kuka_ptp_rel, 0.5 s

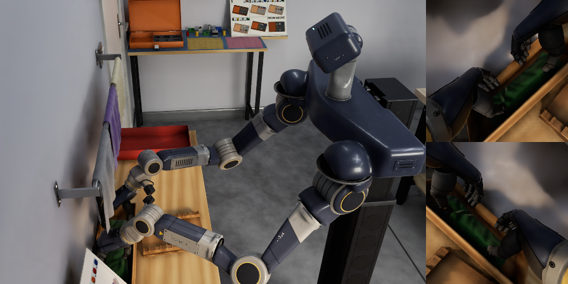R joints 14 46 -41 63 30 -57 10, 664 -81 69, 5 14 -99, 96 25 9, 46, tips 15 17 124, 21 77 125, 4 77 125, -12 78 122, -27 80 110. L joints 13 51 -52 60 32 -54 19, 665 39 68, 5 -14 -99, -96 26 -8, 46, tips 15 -17 124, 21 -78 125, 4 -77 125, -13 -78 121, -28 -80 109. Torso joints 594. Base. Camera 492 972 1057, -11 -83 -54, -99 12 1

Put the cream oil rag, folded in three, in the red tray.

R: PTP_REL {A1 3.52, A2 -5.08, A3 -0.12, A4 11.51, A5 -5.80, A6 -1.50, A7 4.00}
R: GRIP(45.3)
L: PTP_REL {A1 4.44, A2 -4.50, A3 -0.39, A4 11.89, A5 -6.86, A6 -2.29, A7 5.15}
L: GRIP(46.4)
